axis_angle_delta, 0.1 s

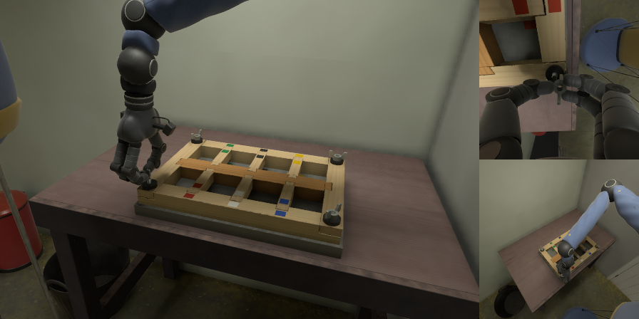R 496 -156 103, 2 8 -100, -95 30 0, 11, tips 0 -19 159, 15 14 159, -15 15 160. Base. Camera -166 -458 499, 89 9 -45, 12 -99 3

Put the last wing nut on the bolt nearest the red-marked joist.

position: 0.6 -0.9 -0.2; rotation: -0.48 -0.87 -0.02 0.4; gripper: 0.0; thumb: 0.0 0.5 -0.2; index: 0.0 -0.5 -0.3; middle: 0.0 -0.6 -0.3
base: 0.0 0.0 0.0
